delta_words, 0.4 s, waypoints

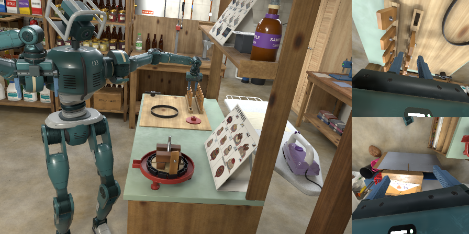R -466 389 978, 0 100 0, 95 0 33, 110. L 176 629 1931, 0 97 24, -100 1 -4, 36. Base. Camera 798, 4 41 91, 100 -9 0

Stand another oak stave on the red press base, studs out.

R right 0 L left 1 down 36 near 1 tipaway 0 B500500500
